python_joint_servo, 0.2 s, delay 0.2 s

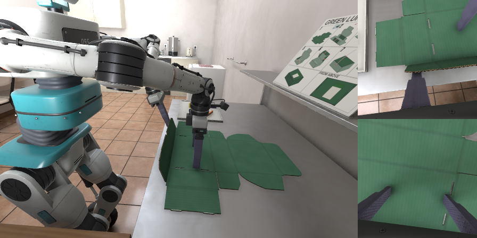R joints 87 8 -106 65 94 -74 57, 535 -38 15, 0 0 -100, -1 -100 0, 127. L joints 96 45 -120 132 51 -70 97, 409 173 37, 39 0 -92, 0 -100 0, 0. Torso joints 329. Camera 479 -612 398, -2 92 -39, 100 5 5
right.servo_j([1.518, 0.148, -1.842, 1.134, 1.641, -1.295, 0.996])
right.gripper.move(0.127)
left.servo_j([1.681, 0.789, -2.088, 2.300, 0.896, -1.214, 1.689])
left.gripper.move(0.000)
torso.move(0.329)

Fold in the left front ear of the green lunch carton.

right.servo_j([1.494, 0.144, -1.852, 1.119, 1.634, -1.277, 0.979])
right.gripper.move(0.128)
left.servo_j([1.707, 0.698, -2.049, 2.095, 1.029, -1.142, 1.559])
